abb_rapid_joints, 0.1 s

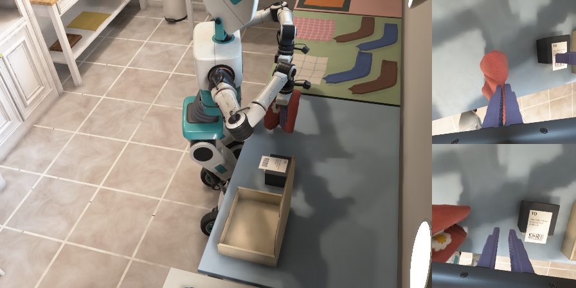R joints 129 81 -104 131 -69 104 72, 300 -329 217, 0 0 -100, -34 -94 0, 20. L joints 103 -1 -78 91 -73 86 -103, 320 -145 245, -8 -25 -96, -31 -91 27, 5. Torso joints 312. Base. Camera 64 -1725 1452, -3 72 -69, 100 -2 -7
T_ROB_R: MoveAbsJ [128.7,80.9,-104.1,130.7,-69.4,104.3,71.6], vmax, fine, tool0;
T_ROB_R: g_MoveTo 20.1;
T_ROB_L: MoveAbsJ [103.5,-1.4,-78.1,91.3,-72.6,85.9,-102.9], vmax, fine, tool0;
T_ROB_L: g_MoveTo 5.0;
Set_torso [312.2];
Set_base [0.0,0.0,0.0];

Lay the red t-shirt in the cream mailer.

T_ROB_R: MoveAbsJ [128.7,80.8,-104.1,130.7,-69.4,104.3,71.7], vmax, fine, tool0;
T_ROB_L: MoveAbsJ [102.3,0.6,-78.5,93.4,-73.3,85.1,-103.0], vmax, fine, tool0;
T_ROB_L: g_MoveTo 6.5;
